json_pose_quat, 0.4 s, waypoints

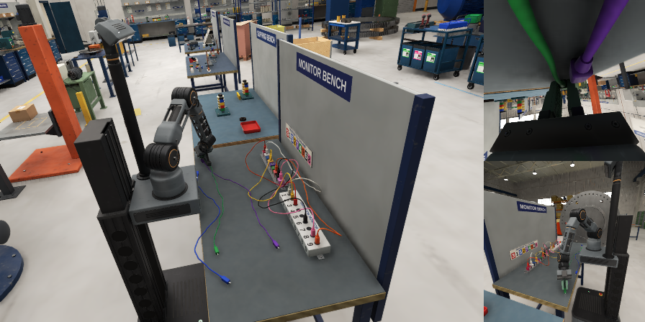R 215 494 23, -26 65 -71, -92 -39 -1, 13. Base. Camera 234 -1137 853, 12 86 -49, 98 -18 -8
{"arm": {"position": [0.215, 0.494, 0.023], "rotation": [0.215, -0.773, 0.509, 0.311], "gripper": 0.013}, "base": [0.000, 0.000, 0.000]}

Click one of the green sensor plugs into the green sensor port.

{"arm": {"position": [0.276, 0.433, 0.102], "rotation": [0.275, -0.873, 0.379, 0.136], "gripper": 0.000}}
